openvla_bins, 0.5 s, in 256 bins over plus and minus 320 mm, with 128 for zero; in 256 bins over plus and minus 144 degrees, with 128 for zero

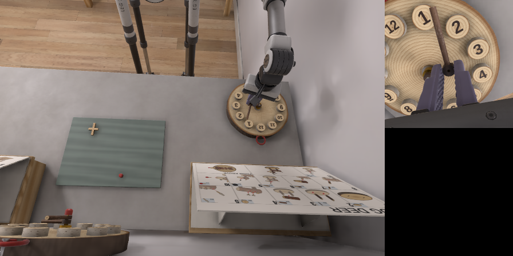R 223 -98 790, -7 38 92, -95 -31 6, 15. Base. Camera 1558, 5 -38 -92

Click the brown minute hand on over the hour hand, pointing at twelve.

142 125 132 129 124 117 16 128 128 128
